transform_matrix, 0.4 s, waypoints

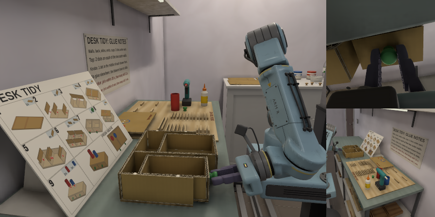R 353 466 901, 96 6 -28, -6 100 0, 22. Base. Camera 381 976 1205, 18 -95 -26, -98 -18 -3
matrix: -0.283 -0.057 0.958 0.353 -0.015 0.998 0.055 0.466 -0.959 0.002 -0.283 0.901; gripper: 0.022
base: 0.000 0.000 0.000

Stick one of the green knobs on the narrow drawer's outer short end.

matrix: -0.289 -0.059 0.955 0.353 -0.020 0.998 0.055 0.466 -0.957 -0.003 -0.290 0.901; gripper: 0.032
